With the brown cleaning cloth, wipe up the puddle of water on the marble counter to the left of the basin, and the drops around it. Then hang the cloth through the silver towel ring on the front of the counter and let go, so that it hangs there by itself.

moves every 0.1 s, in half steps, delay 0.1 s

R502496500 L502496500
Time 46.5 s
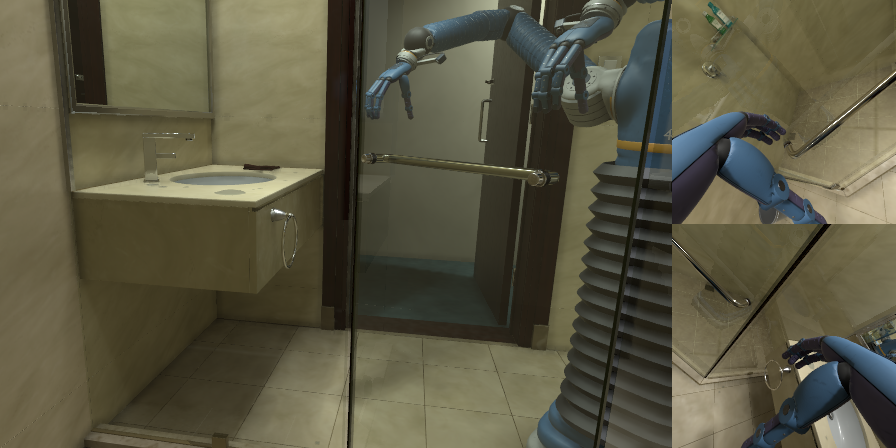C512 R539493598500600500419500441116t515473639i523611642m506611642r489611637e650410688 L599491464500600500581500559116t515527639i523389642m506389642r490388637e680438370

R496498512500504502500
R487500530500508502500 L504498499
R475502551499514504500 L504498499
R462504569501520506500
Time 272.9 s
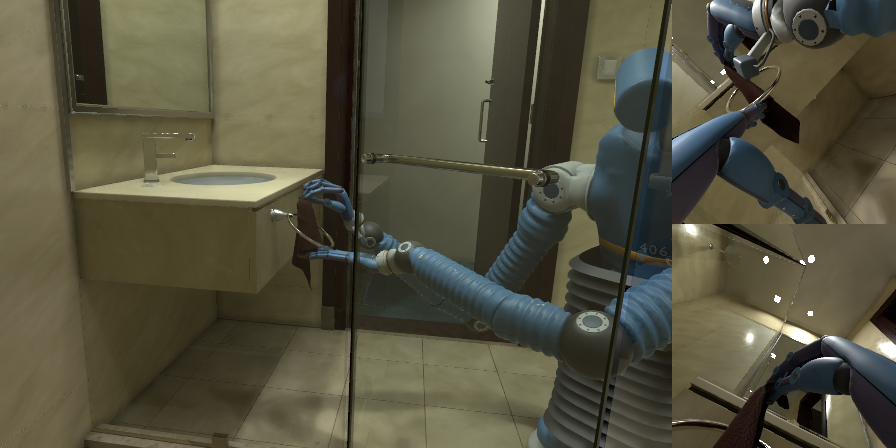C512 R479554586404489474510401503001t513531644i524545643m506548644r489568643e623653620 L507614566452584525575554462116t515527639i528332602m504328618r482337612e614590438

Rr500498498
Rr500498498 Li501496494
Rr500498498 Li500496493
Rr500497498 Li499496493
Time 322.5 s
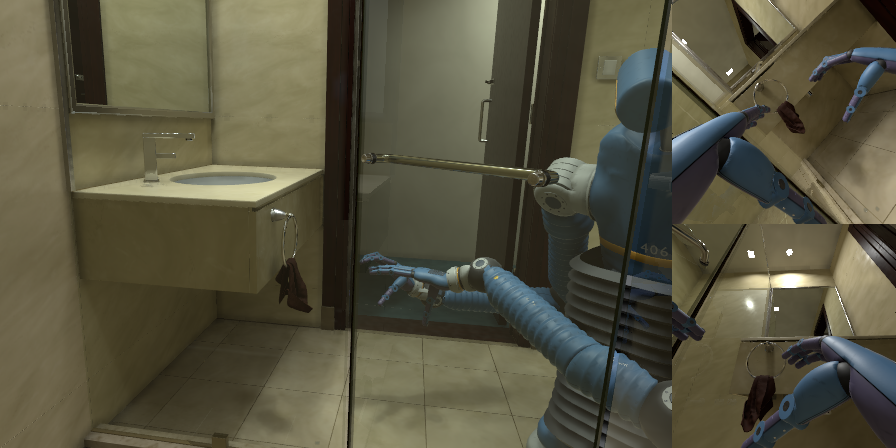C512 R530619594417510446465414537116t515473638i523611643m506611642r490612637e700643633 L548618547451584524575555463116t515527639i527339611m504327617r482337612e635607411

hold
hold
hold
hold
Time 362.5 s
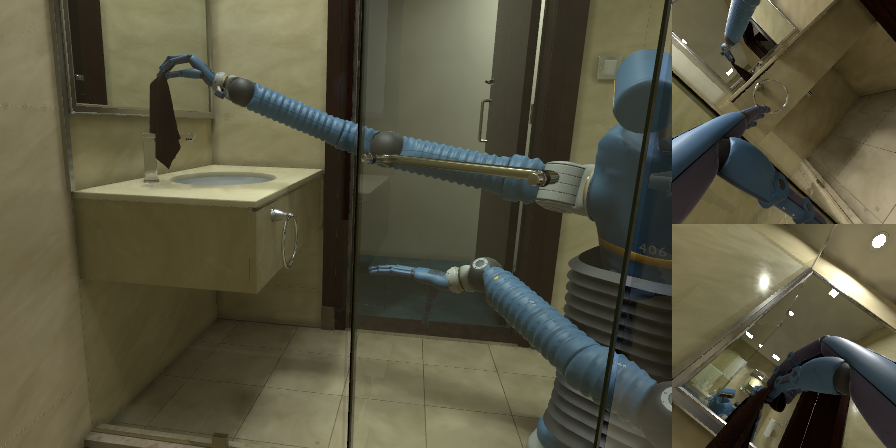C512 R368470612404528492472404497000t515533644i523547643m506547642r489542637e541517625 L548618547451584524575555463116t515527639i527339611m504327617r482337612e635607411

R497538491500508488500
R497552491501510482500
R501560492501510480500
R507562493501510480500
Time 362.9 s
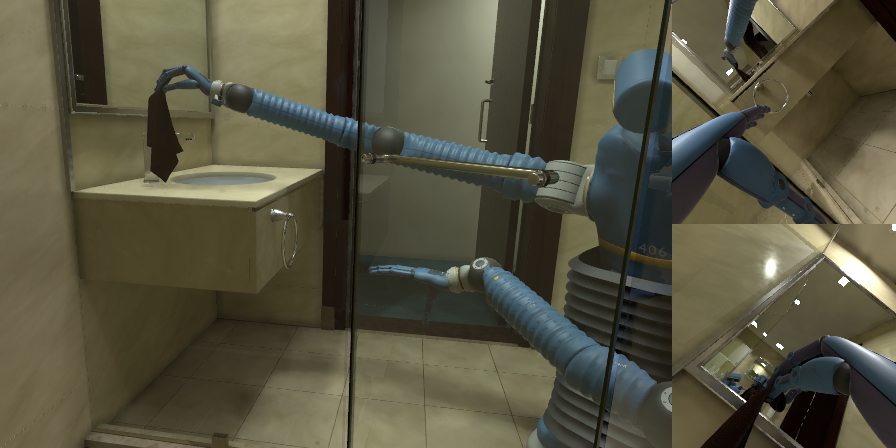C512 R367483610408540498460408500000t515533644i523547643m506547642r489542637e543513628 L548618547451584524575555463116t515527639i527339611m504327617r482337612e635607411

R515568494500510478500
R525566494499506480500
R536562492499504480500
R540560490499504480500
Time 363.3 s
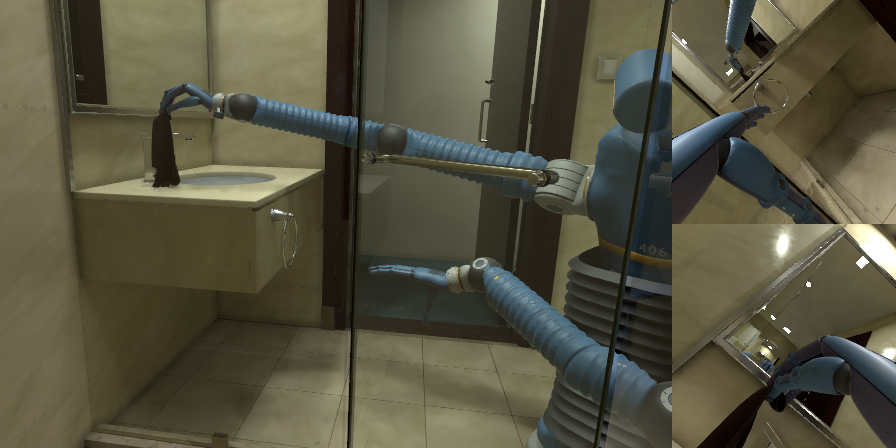C512 R371497609414551502449414502000t515533644i523547643m506547642r489542637e546511633 L548618547451584524575555463116t515527639i527339611m504327617r482337612e635607411

R542558489499504480500e515528531
R542558491499504482500e513532529
R542560493499502482500
R542558491499502482500
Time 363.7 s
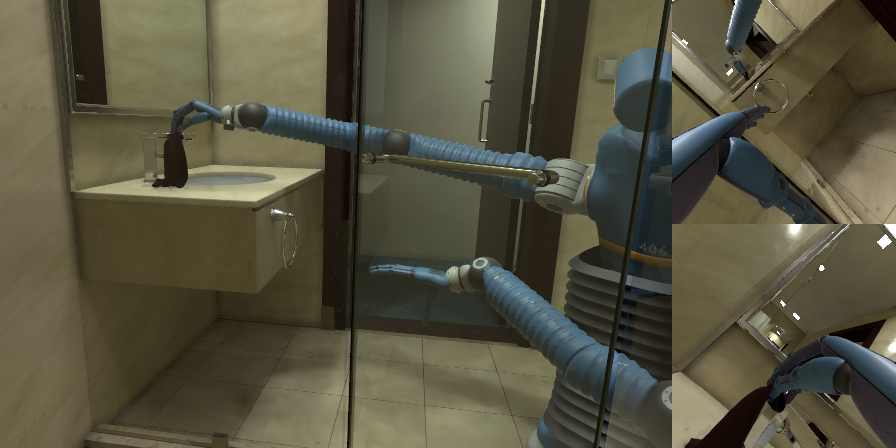C512 R379512608422562505438422505000t515533644i523547643m506547642r489542637e551516642 L548618547451584524575555463116t515527639i527339611m504327617r482337612e636607411

R542556491497504481500
R542556491499504482500
R540558492499504482500
R538554492499504482500
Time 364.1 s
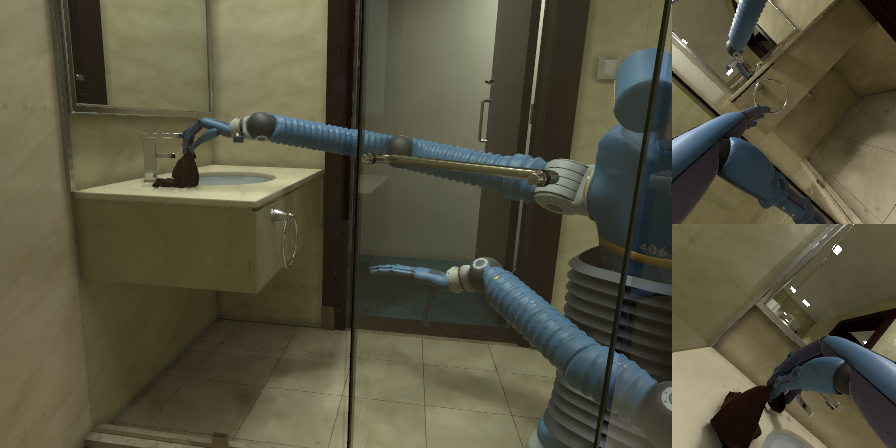C512 R389527606432573506427432508000t515533644i523547643m506547642r489542637e556521650 L548618547451584524575555463116t515527639i527339611m504327617r482337612e635607411

R536546492499502484500
R532538493500502486500
R523528496500502490500
R517518497499502492500
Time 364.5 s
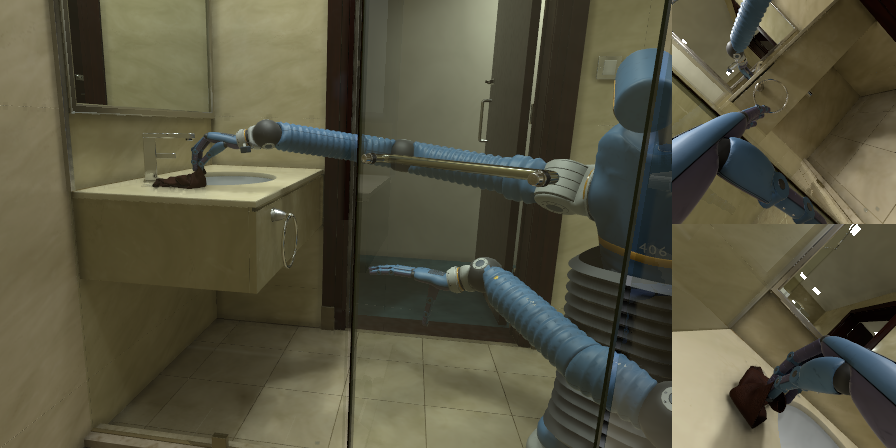C512 R396538604440580507421440509000t515533644i523546643m506547642r489542637e558524653 L548618547451584524575555463116t515527639i527339611m504327617r482337612e635607411

R510508500
hold
R502494498
hold
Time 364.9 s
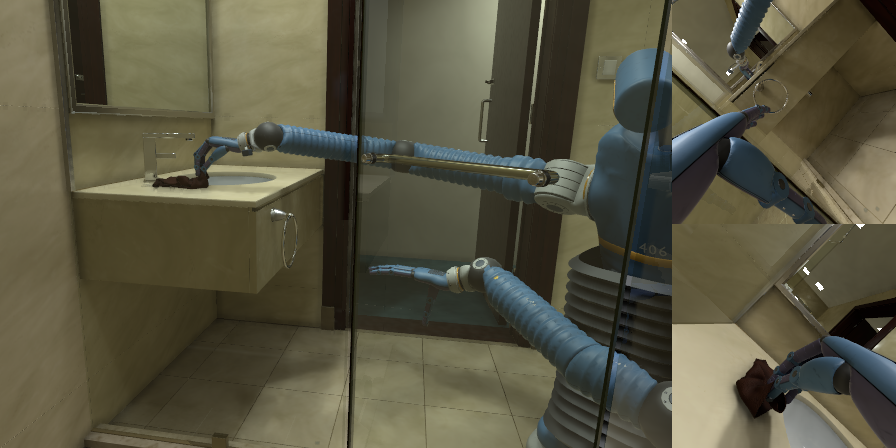C512 R397539604442581507420441510000t515533644i523546643m506547642r489542637e558524653 L548618547451584524575555463116t515527639i527339611m504327617r482337612e635607411

hold
hold
hold
R502492500
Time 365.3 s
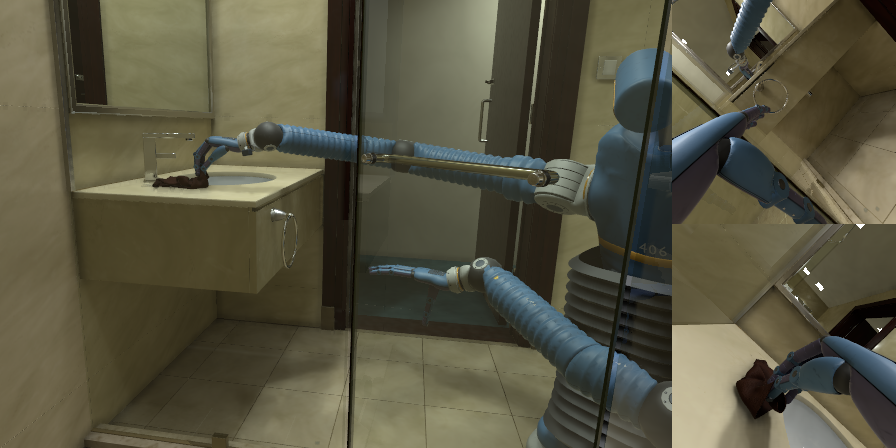C512 R397539604442581507420441510000t515533644i523546643m506547642r489542637e558524653 L548618547451584524575555463116t515527639i527339611m504327617r482337612e635607411

hold
hold
hold
hold
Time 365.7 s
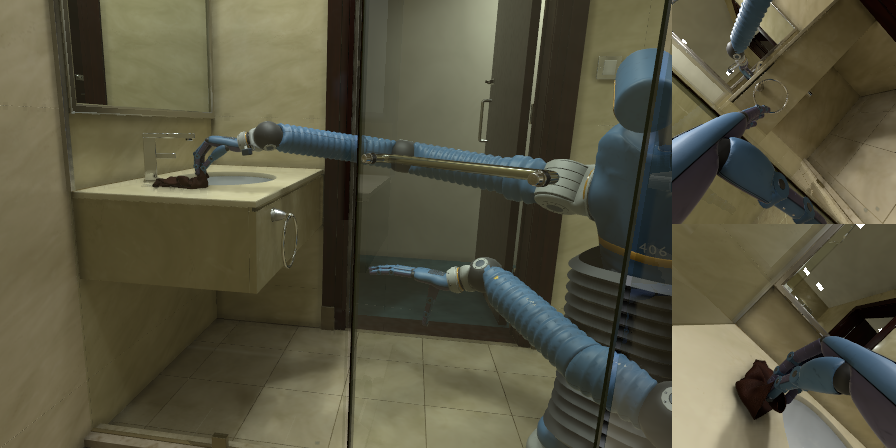C512 R397539604442581507420441510000t515533644i523546643m506547642r489542637e558524653 L548618547451584524575555463116t515527639i527339611m504327617r482337612e635607411

hold
hold
Rt501516499i498491496m500496498r500503500
Rt500501501i500504498m500507499r500511500
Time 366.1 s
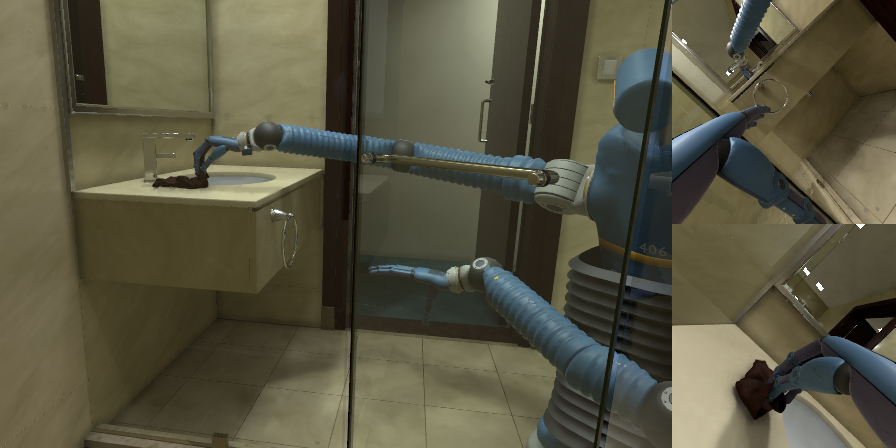C512 R397539604442581507420441510000t515533644i523546643m506547642r489542637e558524653 L548618547451584524575555463116t515527639i527339611m504327617r482337612e635607411

Rt499486501i500517499m500515499r500525502
Rt499481500i500520499m500515499r500519500
Rt500481499i499517500m500515500
Rt500492500i500507500m500508501r500506499
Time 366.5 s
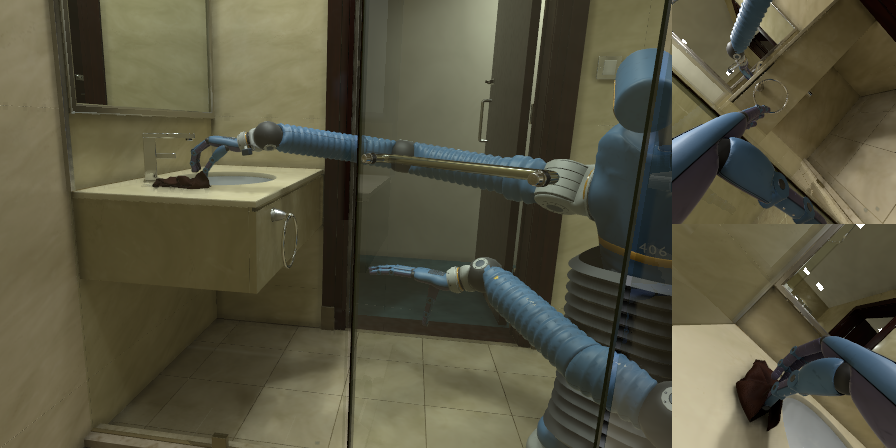C512 R397539604442581507420441510028t515519645i523564642m506561641r489564638e558524653 L548618547451584524575555463116t515527639i527339611m504327617r482337612e635607411

Rt500498500
hold
hold
hold
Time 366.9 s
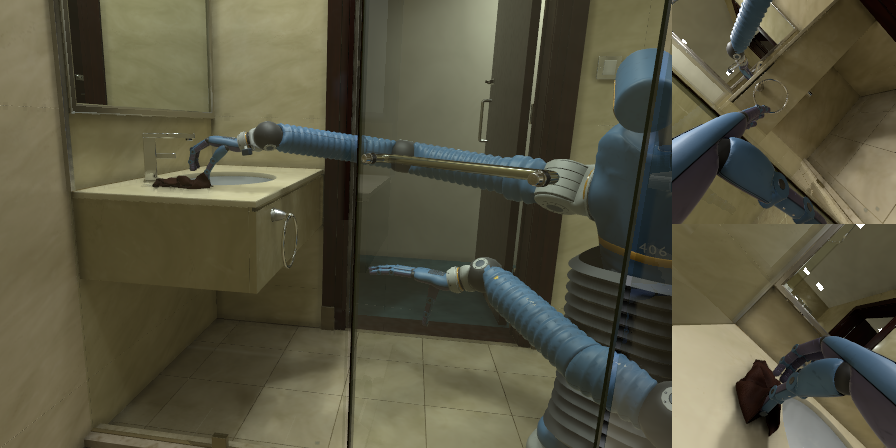C512 R397539604442581507420441510037t515515644i523568642m506568642r489568638e558524653 L548618547451584524575555463116t515527639i527339611m504327617r482337612e635607411

hold
R506488499498500498500t500498500i500502500m500502500r500502500
R509478497499500496500t500494499i500505500m500506500r500506500
R511466498499500492500t500491499i500509500m500509500r500509500
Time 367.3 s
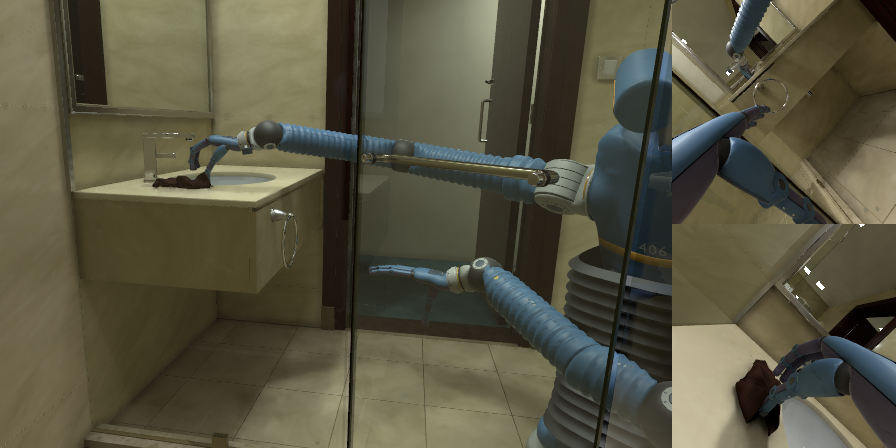C512 R397538604443582507419442510039t515514644i523569642m506569642r489570638e558524653 L548618547451584524575555463116t515527639i527339611m504327617r482337612e635607411

R512460498500500488500t500489499i500510500m500511500r500510500
R511458498499500484500t500488498i500511500m500511500r500510500
R505462495497500479500t500488498i500511500m500511500r500511500
R499470492498500477500t500489498i500511500m500511500r500511500
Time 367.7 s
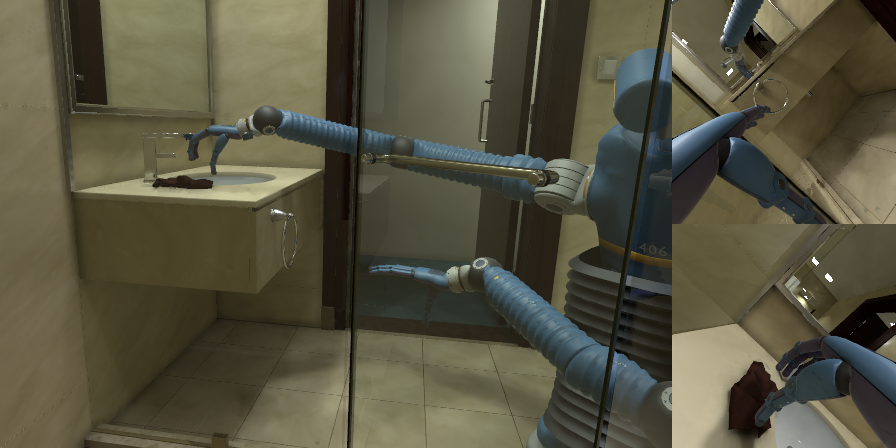C512 R399531604453588505413453511068t515500643i523583642m506584642r489584638e555519649 L548618547451584524575555463116t515527639i527339611m504327617r482337612e635607411

R497480491498500475500t500488500i500511500m500511500r500511500
R495486491498500477500t500489500i500511500m500511500r500511500
R497488493497500483500
R501490496499500492500t500494499
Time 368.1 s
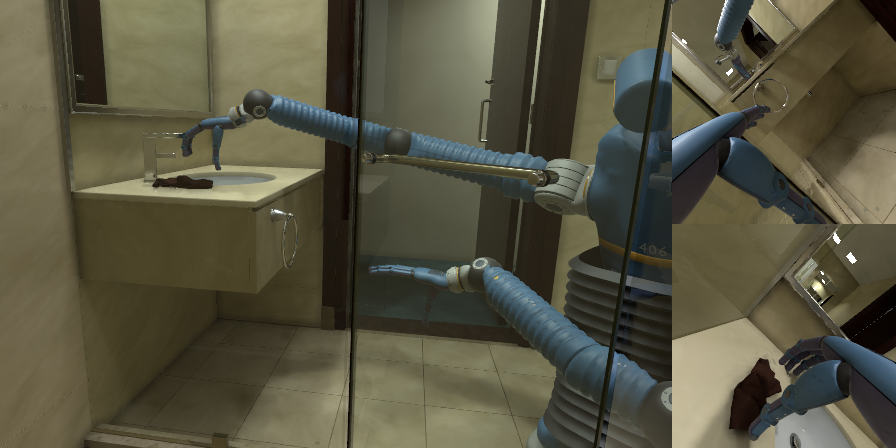C512 R399529602468595503406468512095t515487642i523597642m506597642r489598638e551514641 L548618547451584524575555463116t515527639i527339611m504327617r482337612e635607411

Rt500497499
R504494499500500500500t500498499
hold
R502496500i500501500
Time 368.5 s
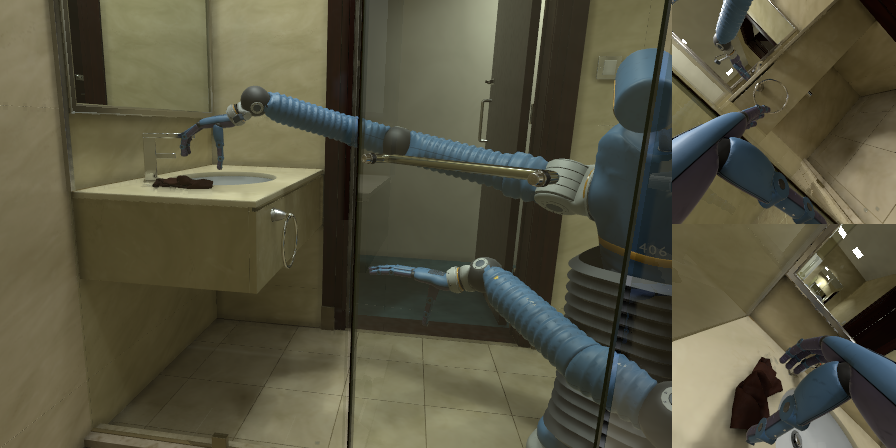C512 R399528602469595503406469511098t515484642i523598642m506598642r489599638e551513641 L548618547451584524575555463116t515527639i527339611m504327617r482337612e635607411

Rt521511502i500511499m500505501r500502500
Rt556546495i501524495m499521501r499513500
Rt569582475i502546482m499545496r498530497
R504494499t542603452i502542479m498557482r495546486
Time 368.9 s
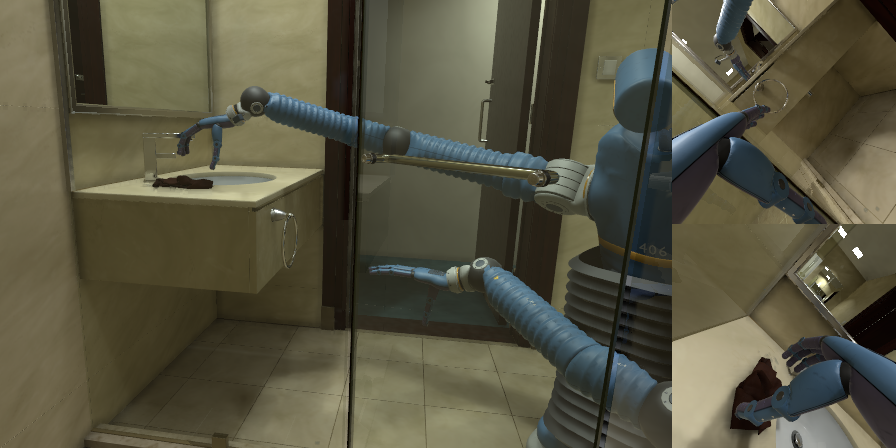C512 R398529602469595503406469512083t571526637i525625636m506622644r488613638e550513640 L548618547451584524575555463116t515527639i527339611m504327617r482337612e635607411

Rt492594448i502536475m498544480r494546477
Rt473558466m499528480r496526485
Rt477524486i501509491r498512490
Rt490506497m500506494r499506494
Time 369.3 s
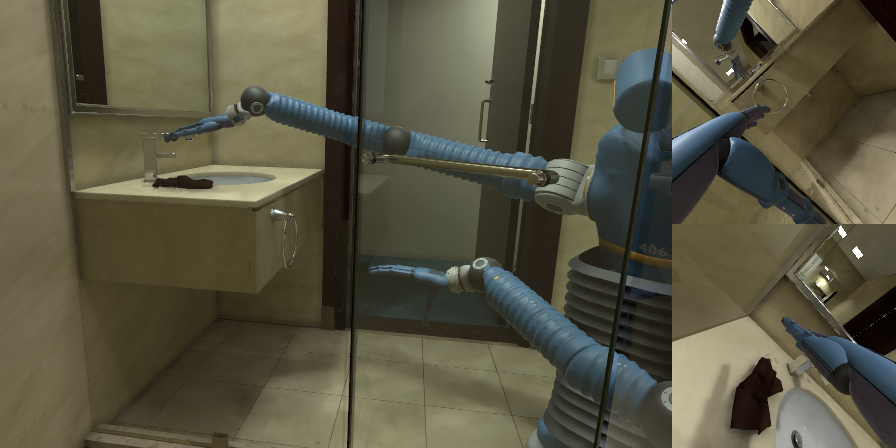C512 R399529602469595503406469512032t565619585i527660612m504670620r483657618e550513641 L548618547451584524575555463116t515527639i527339611m504327617r482337612e635607411

R502498500
R502518502500498500500
R501542506500496500500
R498570510500494500500e497520506
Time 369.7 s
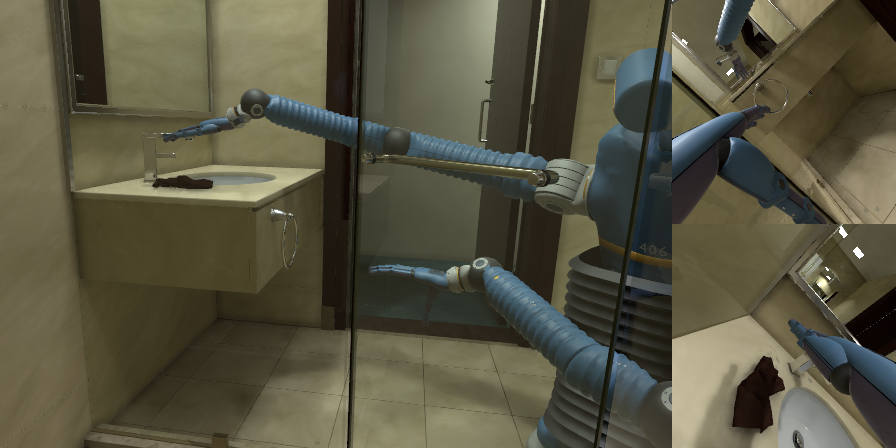C512 R398532602469595503406469511032t562620584i527661611m504672618r482662613e551514641 L548618547451584524575555463116t515527639i527339611m504327617r482337612e635607411

R496584510500494498500
R496582510500496500500
R499574506500496500500
R499560504
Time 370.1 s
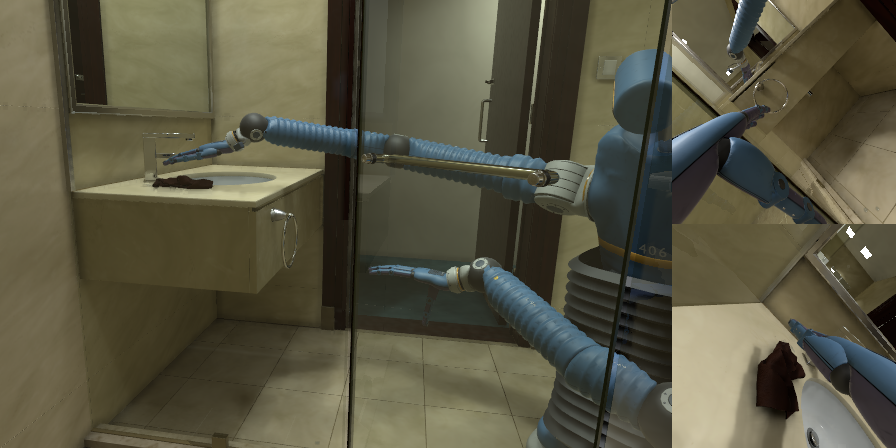C512 R397552604470595502405469507032t562620584i527661611m504672618r482662613e552521644 L548618547451584524575555463116t515527639i527339611m504327617r482337612e635608411

R500548500
R500534500
R502522500
R502506500
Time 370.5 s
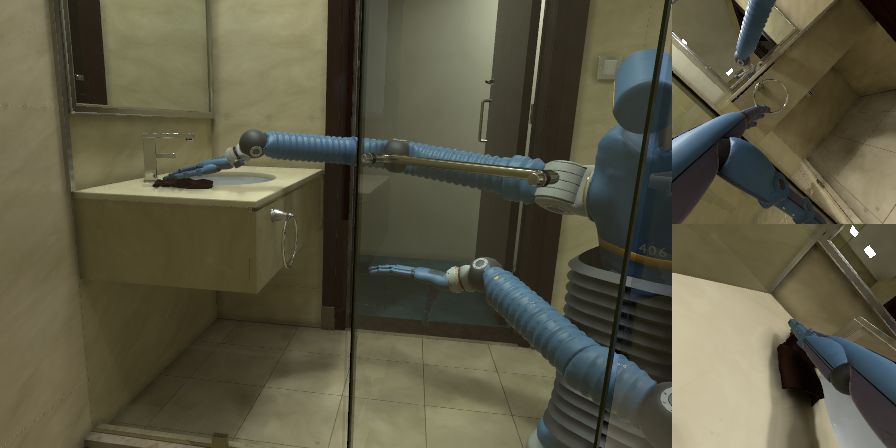C512 R397560604470595502405470506032t562620584i527661611m504672618r482662613e552523645 L548618547451584524575555463116t515527639i527339611m504327617r482337612e635608411

hold
hold
hold
hold
